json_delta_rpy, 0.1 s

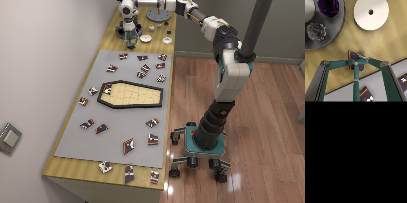R 621 -493 25, 1 -6 -100, -52 85 -6, 6, tips 0 -10 198, 8 5 198, -8 5 199. Base. Camera 339 686 920, 6 -59 -80, -100 -10 -1

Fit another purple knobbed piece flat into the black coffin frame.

{"arm": {"position": {"x": 0.2, "y": 2.2, "z": 7.4}, "rotation": {"roll": -0.2, "pitch": 0.0, "yaw": -0.3}, "grip": 0.03}}
